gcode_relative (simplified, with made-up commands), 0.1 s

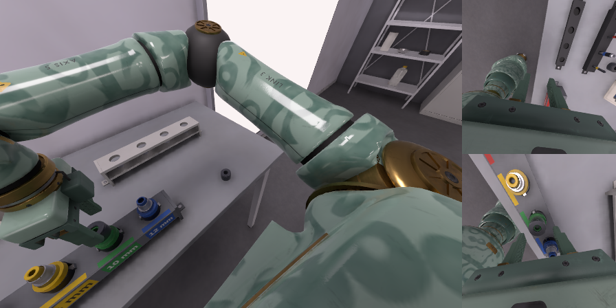R 406 44 1017, 1 0 -100, 98 -22 1, 55. L 308 400 1052, 0 0 -100, 100 -6 0, 35. Base. Head -46 46. Camera 149 -57 1311, 49 -50 -72, -72 -70 0

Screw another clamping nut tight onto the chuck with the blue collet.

T1 G91 G1 X-0.8 Y-21.9 Z-0.2 A0.0 B-0.1 C3.0 S55.2
